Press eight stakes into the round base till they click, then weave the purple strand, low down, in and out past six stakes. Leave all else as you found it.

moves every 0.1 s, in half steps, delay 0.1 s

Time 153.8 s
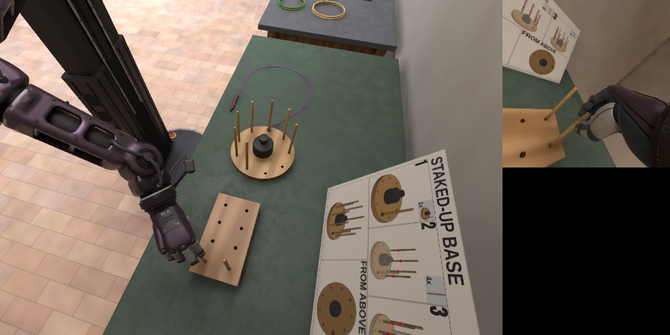C559 R473621274517594471547467418010t513527604i520548606m505550605r492534555l482533550e405543320

Rt500503501i500494500m500494500
Rt500504500i500495499m500494499
Rt500505500m500495500
Rt500503499i499497499m500499499
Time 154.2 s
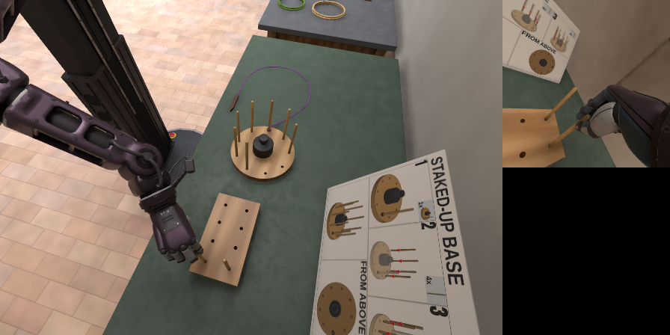C559 R473621274517594471547467418001t513530605i521543605m506544606r492534555l482533550e405543320

Rt500505498i499497499m499498498r500501498l501500499
R501496503r500500498l501500498
R501486503t500506499i499496499m500497499r500500497
R501468503t500506499i499496499l500500498
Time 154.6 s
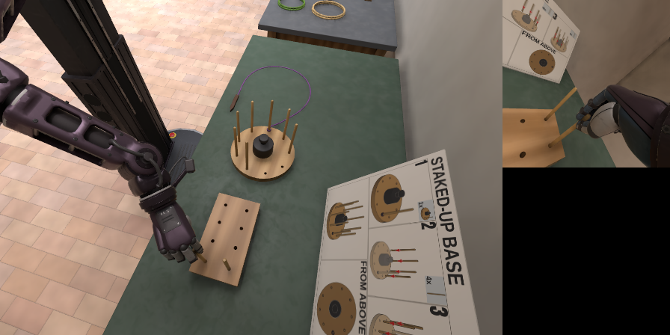C559 R473620274517594471547467418000t513531604i521542605m505544605r492534553l482533548e405543320

R504442506
R511424516500498500500
R531438542500490500500r499501499l500501499
R552468569501480503500
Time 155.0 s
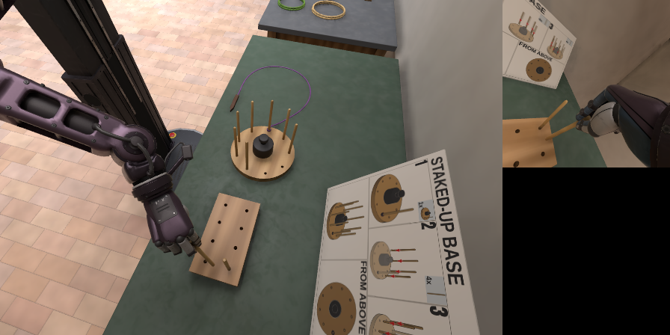C559 R474609276517594471547467419000t512531605i520541605m506544606r492534552l482533547e401539320

R566494587501476503500
R573502592501474503500
R572504594502474501500
R572502594504474502500e548512501
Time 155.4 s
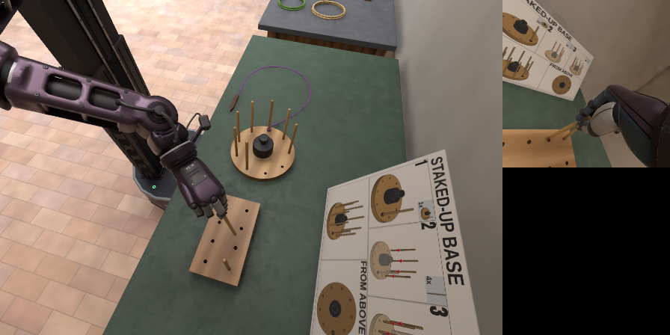C559 R488608293520595475561468427000t512531605i520541605m506544606r491534551l482534546e404540320

R571502595503476503500e553508504
R572500594501476503500e560510507
R570504595502476501500
R570504593504474502500
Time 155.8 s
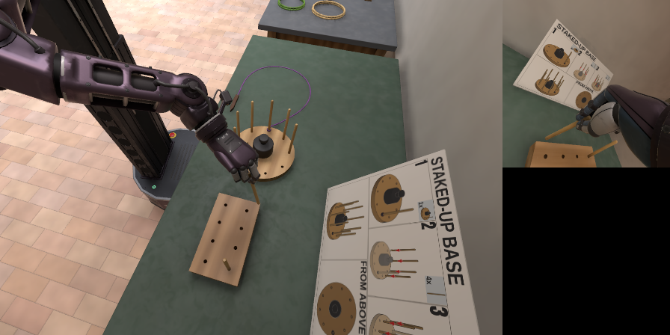C559 R504608314523596481574470440000t512531605i520541605m506544606r491534551l482534546e417544321

R569502592504474502500
R569500592501476503500
R567502591501476503500
R562502582502478501500e562504523
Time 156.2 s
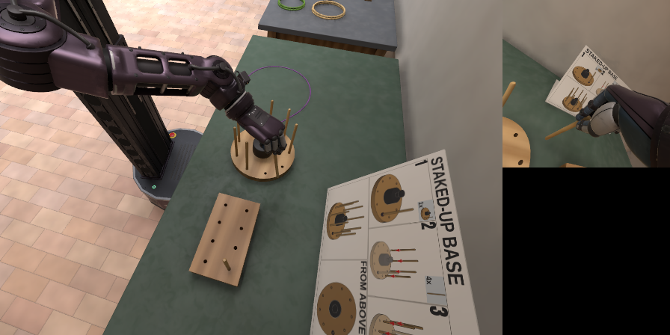C559 R516609331523596486583473452000t512531605i520541605m506544606r491534551l482534546e427546324

R547508562502484501500i499499499m499496498e546506520
R529514539500490500500e530510516
R513522521500494500500e519510511
R505524509e510510507
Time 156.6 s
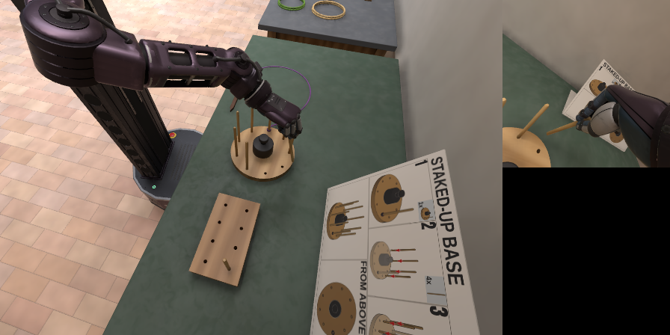C559 R525612342524596489588474461000t512531605i519539605m505544605r491534551l482534546e438548329

R502516505i501501501
hold
Ri500499499m500497499
hold
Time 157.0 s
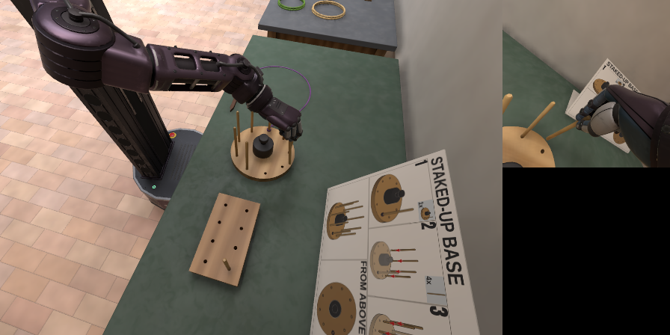C559 R526614342524596489588474461000t513531605i521541605m505544605r491534551l482534546e439549330

hold
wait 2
R497498501
hold
R497498501
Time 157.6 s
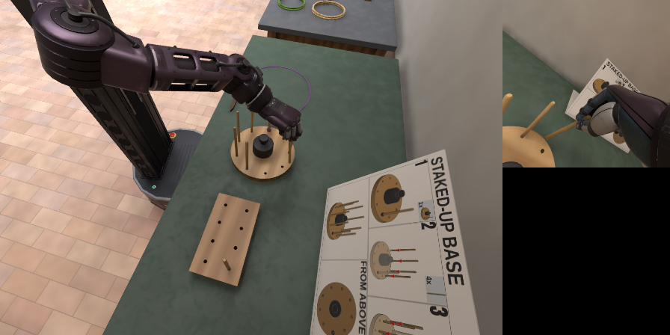C559 R526614342524596489588474461000t513532605i520540604m505544606r491534551l482534546e439549330

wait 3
R495502502499500502500
R491504500498500504500
R488506501498500504500
R488504501498500504500
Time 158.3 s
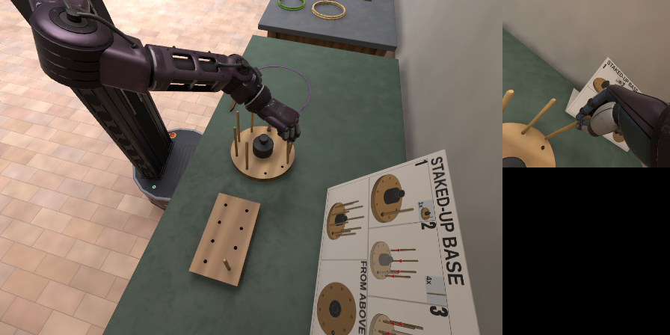C559 R524615342522597489589475461000t513532605i520540604m505544606r491534551l482534546e438549329

R488506501498500504500
R491504500498500504500
R491506500498500504500
R495508502
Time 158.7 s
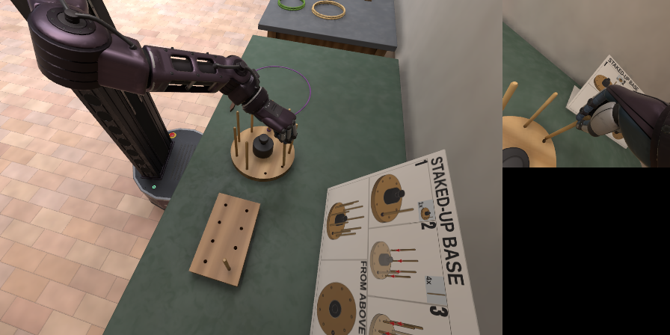C559 R522616341520597488589477461000t513532605i520540604m505544606r491534551l482534546e438549329

R497512503
R499512502
R501510503499500502500
R505508504498500504500
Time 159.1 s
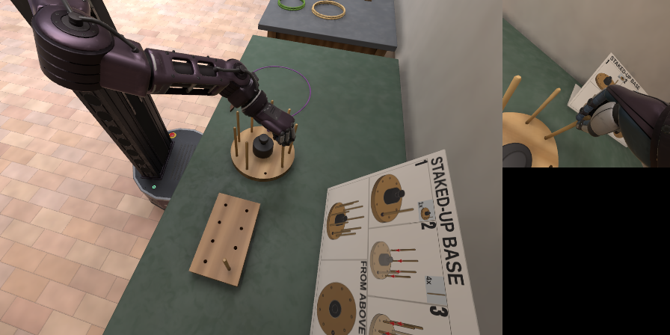C559 R522619342519597488589477461000t513532605i520540604m505544606r491534551l482534546e438551330

R506508505498500505500
R506508505
R503510503498500504500
R501510503
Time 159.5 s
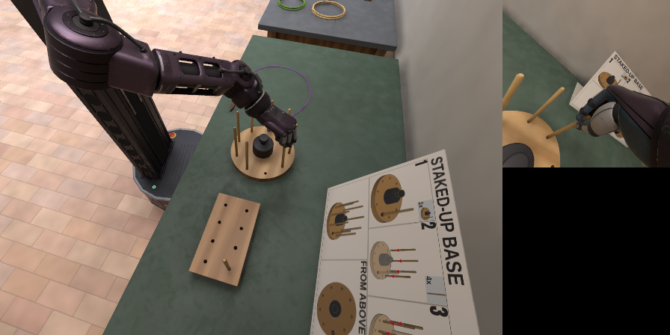C559 R523621342517598487590479462000t513532605i520540604m505544606r491534551l482534546e440551331

R499510502
R499512502
R499498502
hold
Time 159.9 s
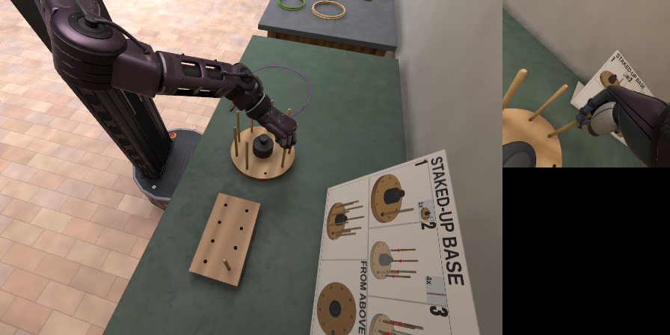C559 R523623342516598486590480462000t513534604i520540604m505543605r491534551l482534546e441552332

Ri499498500
Ri499499500
hold
Ri498496498
